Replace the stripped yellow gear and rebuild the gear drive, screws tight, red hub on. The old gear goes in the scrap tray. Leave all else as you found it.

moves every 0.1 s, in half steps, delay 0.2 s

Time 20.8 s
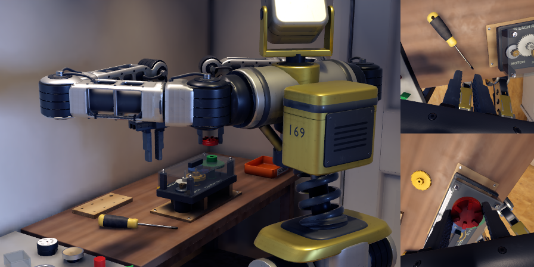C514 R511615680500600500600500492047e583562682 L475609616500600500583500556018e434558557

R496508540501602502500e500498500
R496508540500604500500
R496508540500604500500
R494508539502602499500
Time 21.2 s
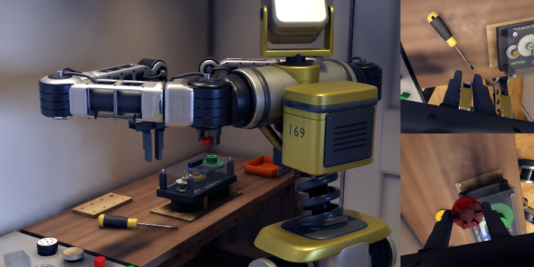C514 R510617689500600500564500423047e582563682 L475609616500600500583500556018e434558557

R494506541502602499500
R496508540500602500500
R496518538501600502500
R495530536500596500500
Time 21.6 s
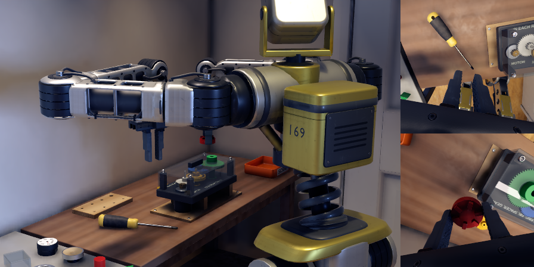C514 R509618698500600500491500400047e579564681 L475609616500600500583500556018e434558557

R497562534500588500500
R498592530502578499500
R498602523502562499500
R498596517500544500500
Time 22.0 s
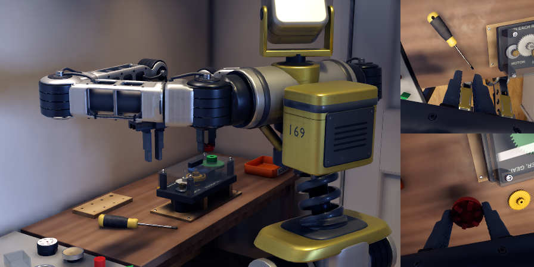C514 R508632705500600500431500428047e575570679 L475609616500600500583500556018e434558557

R499578511501524502500
R499558502
R500538500502500499500
R500524500
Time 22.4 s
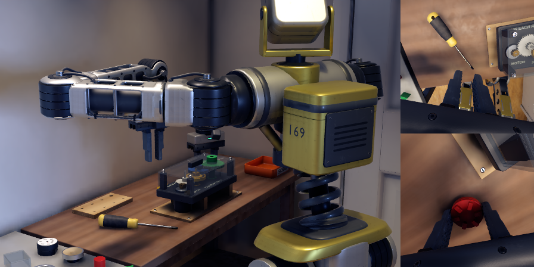C514 R508649708500600500417500444047e571579676 L475609616500600500583500556018e434558557

R500510500
hold
R500500500
hold
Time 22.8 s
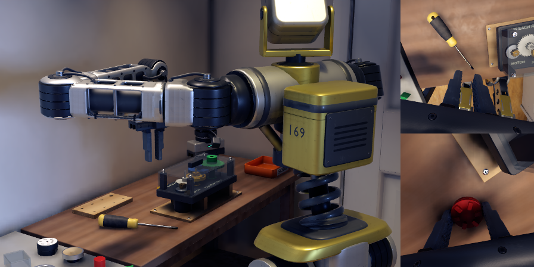C514 R508652708500600500417500444047e570580675 L475609616500600500583500556018e434558557

R500500500500500500510
hold
hold
hold
R500486500
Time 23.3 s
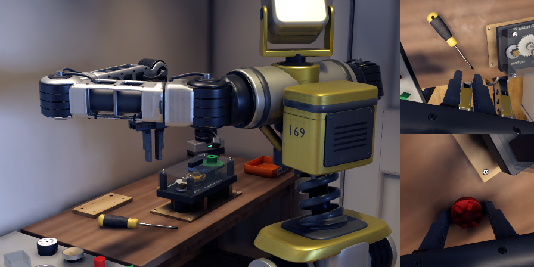C514 R508652708500600500417500444057e570580675 L475609616500600500583500556018e434558557

R500466500
R500440500
R500424500
R500434500
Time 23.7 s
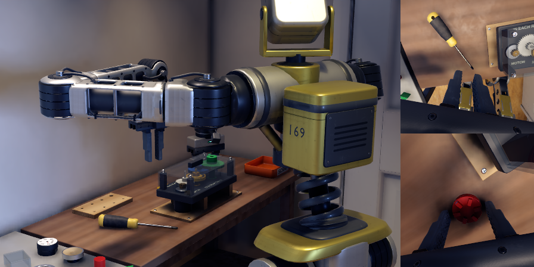C514 R508645708500600501417500444057e572577677 L475609616500600500583500556018e434558557

R500458500
R500480500
hold
R500500500
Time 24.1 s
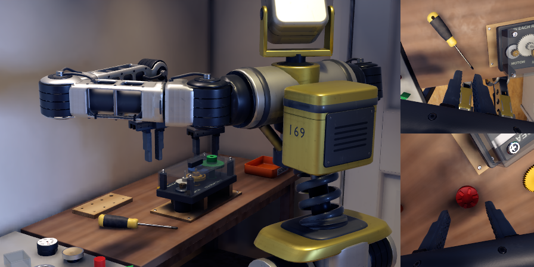C514 R508635708500600500417500444057e573572678 L475609616500600500583500556018e434558557

hold
B500500499
B500500489
B500500472
R502500501 L502500501 B500500460
B500500460
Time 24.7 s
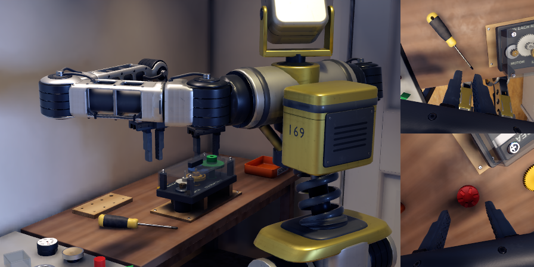C514 R511635709500600500416501446057e578572678 L476609618500600500584500554018e434558562

B500500472
hold
R498500499
hold
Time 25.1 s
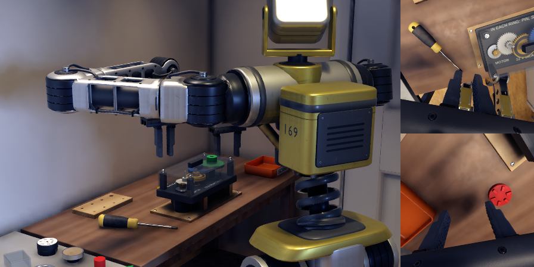C514 R526635713500600500411500455057e587572676 L482609626500600500589500545018e434558573

hold
hold
R497496495500510500460 L504502501500510500497
R493490487500522500460 L513504503500524500500
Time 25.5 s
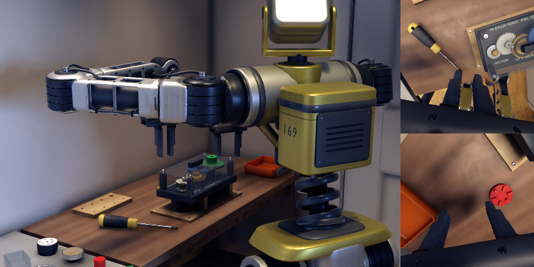C514 R525635713500600500411500454057e587572676 L482609626500600500589500546018e434558572

R486482477500538500474 L527506507500548500500
R479474466500558500500 L536510511500568500500
R469466454500576500500 L545514515500586500500
R465460447500590500500 L550516516500594500500
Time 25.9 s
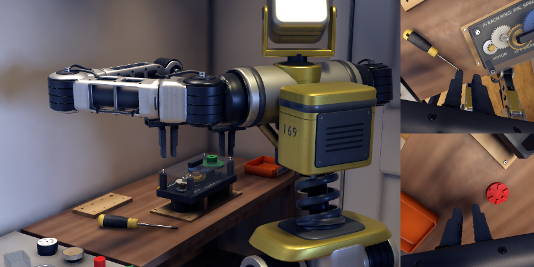C514 R523632709500600500403500475016e587570676 L486610627500600500598500520015e435559578

R464458443500598500500 L545520513500586500500e518502545
R464458443498600501500 L534524510500568500500e512506530
R464458443498598501500 L520528505502540499500
R465460445500594500500 L509530502
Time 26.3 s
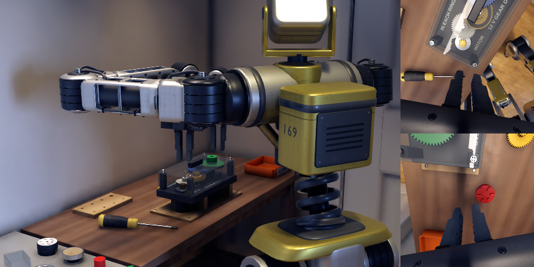C514 R515623698500600500409500542016e584567676 L496614630500600500590500457015e439561587

R472474456500582500500 L502520501
R479490466500566500500 L500506500
R487510481500538500500
R494522491
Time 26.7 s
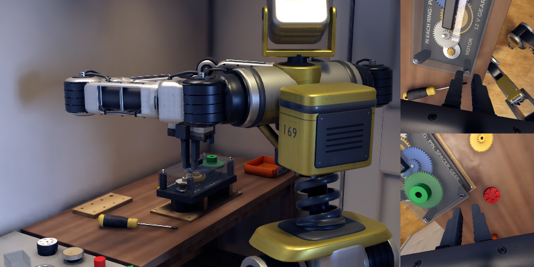C514 R508616687500600500454500589016e579565674 L498619630500600500585500447015e440564588

R499518498
hold
hold
hold
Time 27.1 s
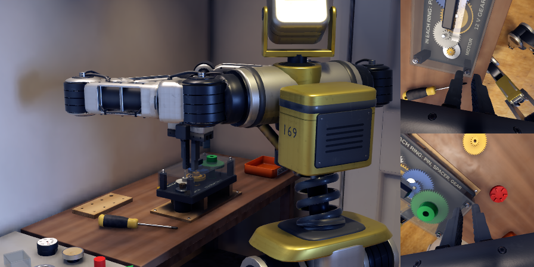C514 R507619685500600500464500593016e578567674 L498619630500600500585500447015e440563588

R500510500500500500497 L501510502
R498520501 L501520502
R498524501 L500524500
R500520500 L500520500
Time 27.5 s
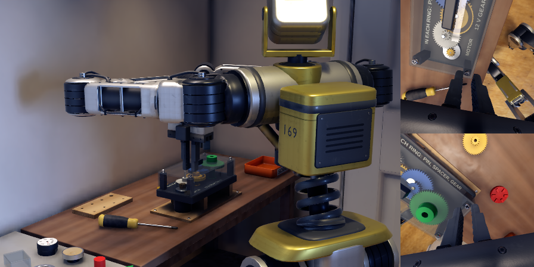C514 R507621685500600500464500593013e578568674 L498621630500600500585500447015e440565588

R502512499 L500512500
R501506502500500500487 L500504500500500500485
hold
hold
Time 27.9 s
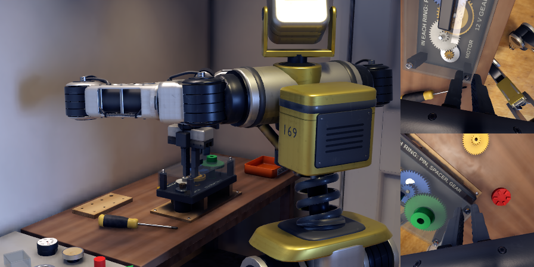C514 R507624685500600500464500593007e578569674 L498624630500600500585500447013e440566588

hold
R500502500500492500500 L500500500500492500500
R500502500500452500500 L500500500500450500500
R500502500500406500500 L500500500500406500500
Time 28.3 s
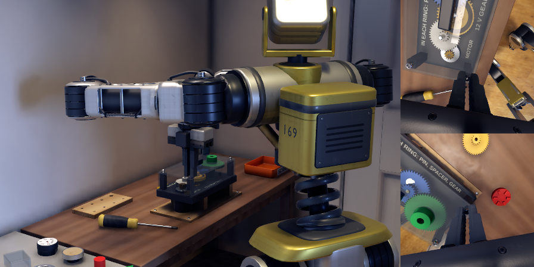C514 R507624685500600500462500592007e578569674 L498624630500600500586500449007e440566588

R501502502500384500500 L500500500500386500500
R501502502500382500500 L500500500500382500500
R501502502500382500500 L500500500499382498500e499502498
R501502502500380500500 L500500500499384498500
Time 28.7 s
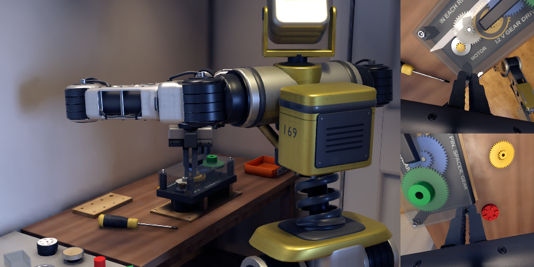C514 R507624685500600500408500538007e578568674 L498624630499600500597501526007e440568588

R501502502500380500500 L500500500500382500500
R501502502500382500500 L500500500500382500500
R500502500500382500500 L500500500500382500500
R500502500500382500500 L502500499500382500500
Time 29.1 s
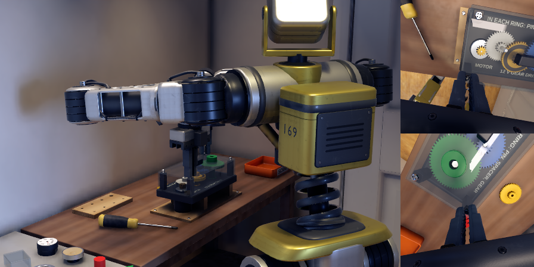C514 R507624685500600500413500451007e578567674 L498624630500600500541500591007e440569587

R500502500500382500500 L502500501500382500500
R500502500500382500500 L502500501500382500500e500504500
R498502501500382500500 L501500502502382499500
R498502501500382500500 L501500502502382499500
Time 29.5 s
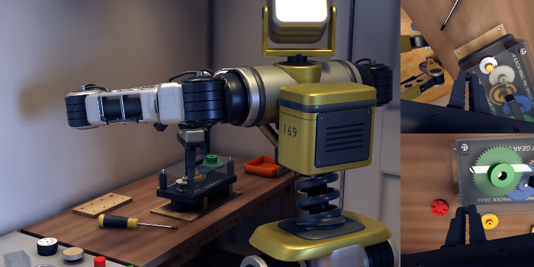C514 R507624685500600500484500401007e578566674 L498624630500600499454500589007e440571587

R500502500500382500500 L501500502502382499500
R500502500500382500500 L501500502500382500500
R500502500500382500500 L501500502500382500500
R500502500500382500500 L501500502502382499500e499504498
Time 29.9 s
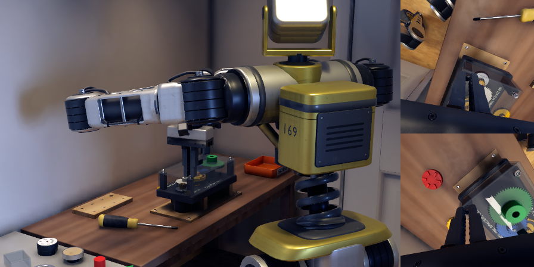C514 R507624685500600500567500426007e578566674 L498624630500600499402500519007e441573587

R500502500500382500500 L501500502502382499500
R500502500500382500500 L501500502500382500500
R500502500499382498500 L499500502500382500500
R500502500499382498500 L499500502500382500500
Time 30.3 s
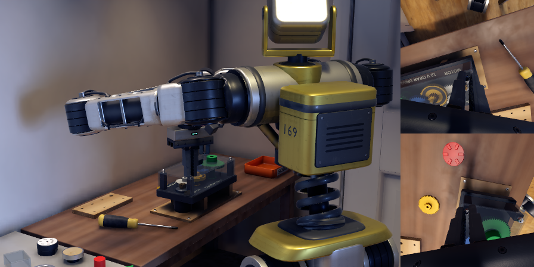C514 R507624685500600500600500506007e579565674 L498624630500600500424500435007e441575587

R500502500500382500500 L499500502500382500500
R500502500500392500500 L499500502500390500500
R500502500500432500500 L499500502500432500500
hold
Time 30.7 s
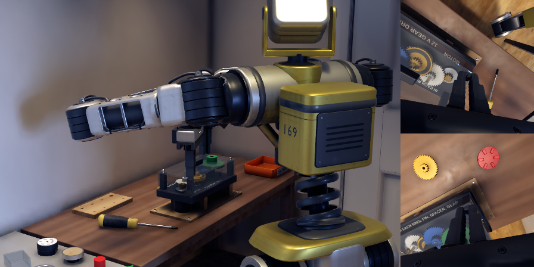C514 R507624685500600500560500580007e578565674 L498624630500600500501500400007e441578586

L498500501500496500500
hold
hold
R500502500499500498510 L498500501501502502510
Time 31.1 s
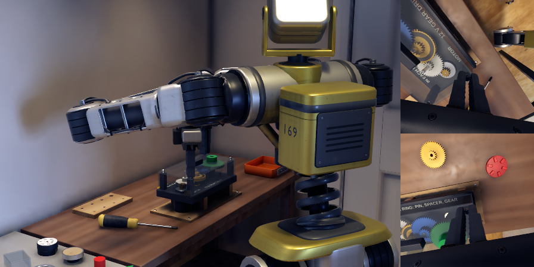C514 R507624685500600500551500586007e578565674 L498624630500600500511500401007e441579586

R500502500499500498506 L498500501501502502505
R500502500500500500500 L498502501500500500500
hold
R501498502500508500500 L502500499500508500500
R500498500500550500500 L502500499500550500500e499488502
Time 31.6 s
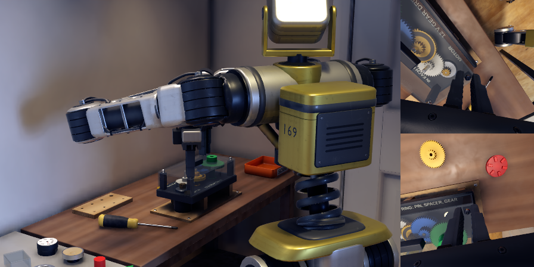C514 R507624685500600500551500586013e578565674 L498624630500600500511500401012e441579586

R500500500500594500500 L500500500500594500500
R500502500500614500500 L500500500500614500500
R498500501500618500500 L500500500500618500500
R498500501500618500500 L501500502500618500500
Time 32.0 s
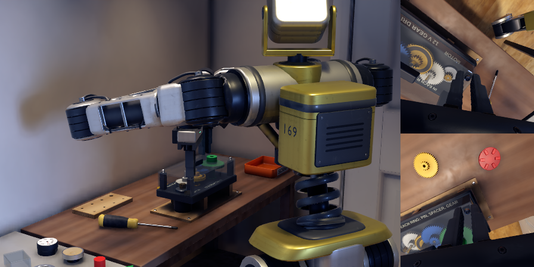C514 R507624685500600500585500553013e578565674 L498624630500600500464500407012e441576586

R500500500500618500500 L500500500500618500500
R500500500500618500500 L500500500500618500500
R500500500500618500500 L500500500500618500500
R500500500500618500500 L500500500500618500500e496484501
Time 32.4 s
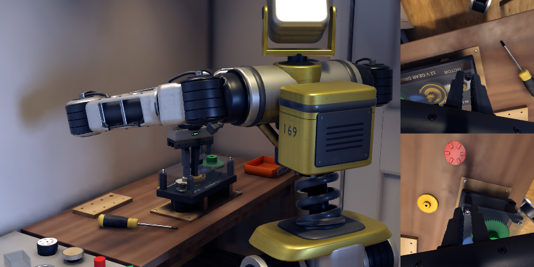C514 R507624685500600500594500466013e578565674 L498624630500600500405500470012e441574587

R502500499500618500500 L500500500500618500500
R502500499500618500500 L500500500500618500500
R500500500500618500500 L500500500500618500500
R500500500500618500500 L500500500500618500500
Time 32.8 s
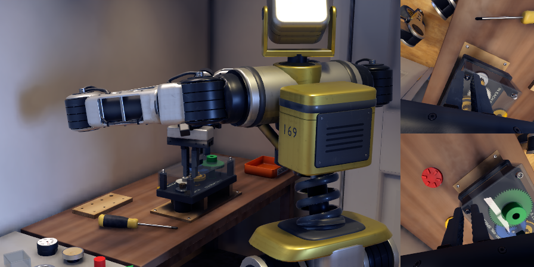C514 R507624685500600500532500405013e578566674 L498624630500600500417500556012e440572587

R500500500500618500500 L500500500500618500500
R500500500500616500500 L500500500500618500500
R500502500499616498500 L499500498500618500500e501486502
R500502500499618498500 L500500500500616500500
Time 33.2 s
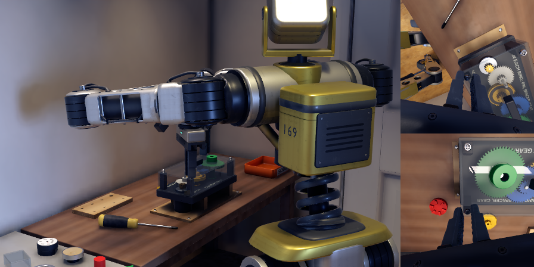C514 R507624685499600500446499416013e579567674 L498624630500600500492500600012e440570587

R500500500500618500500 L500500500500616500500
R500500500500618500500 L500500500500618500500
R500500500500618500500 L500500500500618500500
R500500500500618500500 L498500501500618500500
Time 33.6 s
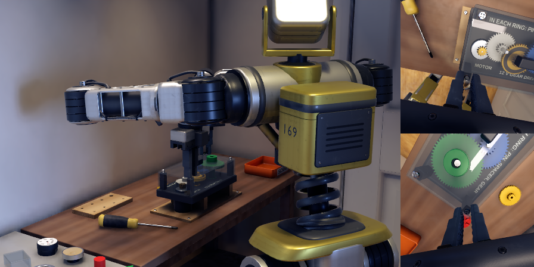C514 R507624685500600500401500489013e579568674 L498624630500600500573500569012e440568587

R500500500500618500500 L500500500500618500500
R500500500500618500500 L500500500500618500500
R500500500499610498487 L500500500500610500487e501490502
R500500500499568498500 L500500500500568500500
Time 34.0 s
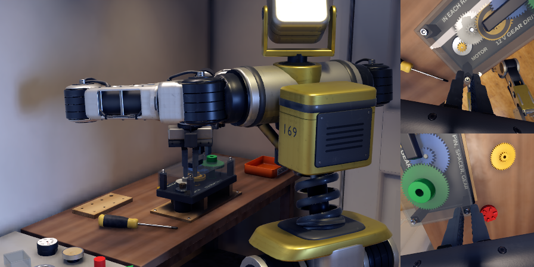C514 R507624685499600500429500571013e579568674 L498624630500600500599500486012e440567587

R498500501500524500500 L500500500501524502500
hold
R498500501500490500500 L500500500500492500500
R498500501500450500500 L500500500500450500500
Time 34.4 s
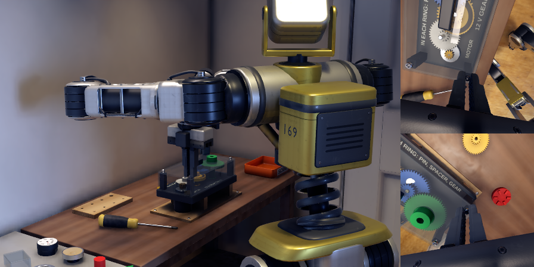C514 R507624685500600500465500594008e578569674 L498624630500600500585500447008e440566588

R498500501501406502500 L500500500500404500500
R498500501501384502500 L500500500500386500500
R498500501500380500500 L500500500500384500500e500502500
R498500501500382500500 L500500500500382500500
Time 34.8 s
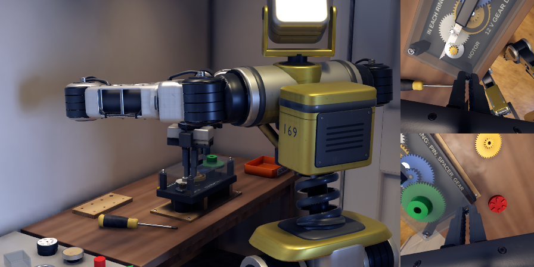C514 R507624685500600500425500567008e578568674 L498624630500600500600500492008e440567588

R500500500500382500500 L500500500500382500500
R500500500500382500500 L500500500500382500500
R500500500500382500500 L500500500500382500500
R500500500500382500500 L500500500500382500500
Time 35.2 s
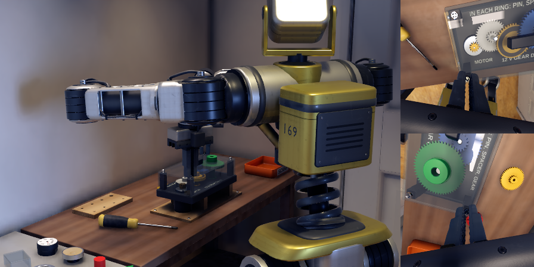C514 R507624685500600500402500482008e578567674 L498624630500600500569501573008e440569588

R500500500500382500500 L500500500500382500500e497504497
R500500500500382500500 L501500502500382500500
R500500500500382500500 L501500502500382500500
R500500500500384500500 L501500502502382499500
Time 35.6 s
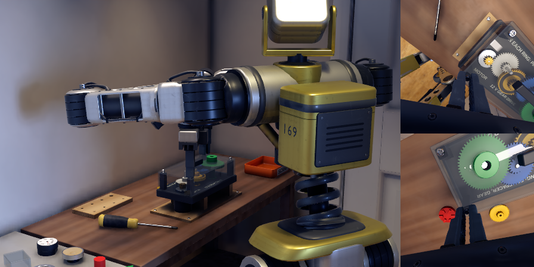C514 R507624685500600500452500412008e578566674 L498624630500600499486501599008e440570587

R500500500500384500500 L501500502502382499500
R500500500500382500500 L501500502500382500500
R501500502500382500500 L501500502500382500500e499506498
R501500502500382500500 L501500502500382500500
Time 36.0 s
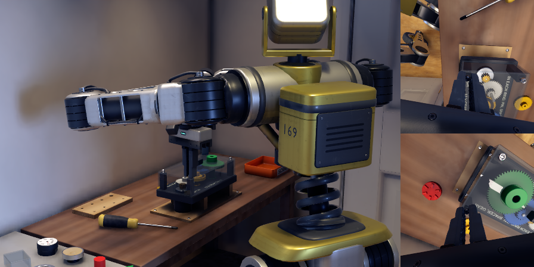C514 R507624685500600500538500408008e578566674 L498624630500600500414500551008e440573587

R501500502500382500500 L501500502501382502500
R501500502500382500500 L501500502501382502500
R501500502500382500500 L501500502502382499500
R501500502500382500500 L501500502502382499500e499506496
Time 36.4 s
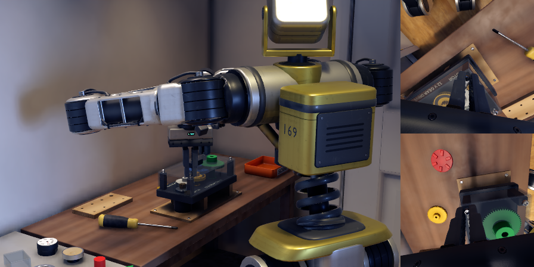C514 R507624685500600500596500473008e578565674 L498624630500600500407500464008e441575587

R501500502500382500500 L501500502500382500500
R499500502502382499500 L501500502500382500500
R499500502502390499500 L501500502500392500500
R499500502500432500500 L501500502500432500500
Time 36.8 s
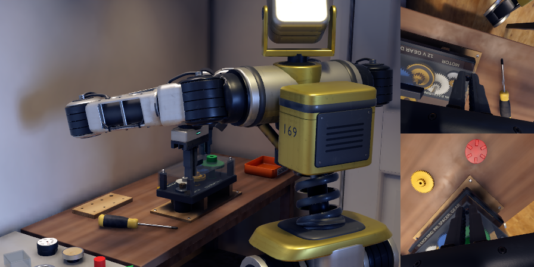C514 R507624685500600500581500558008e578565674 L498624630500600500470500405008e441577586

hold
hold
hold
R499500502501500502510 L501500502500500500510
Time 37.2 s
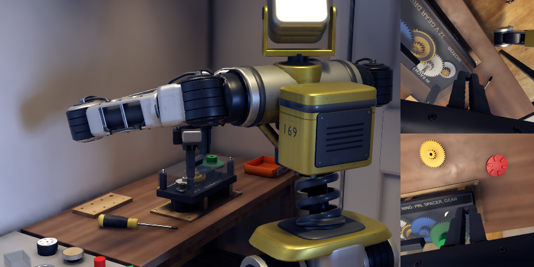C514 R507624685501600500551500586008e578565674 L498624630500600500511500401008e441578586

R499500502501500502505 L501500502500500500505
hold
hold
hold
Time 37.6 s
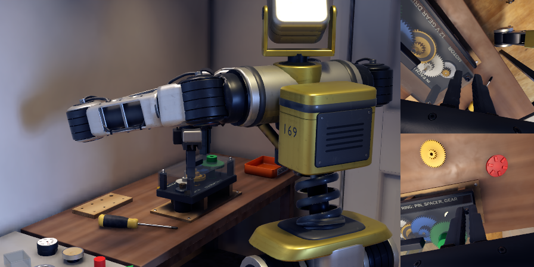C514 R507624685500600500551500586008e578565674 L498624630500600500511500401013e441578587

hold
R499500498500528500500 L499500498500528500500
R499500498500574500500 L499500498500574500500
R499502498500606500500 L500500500500606500500
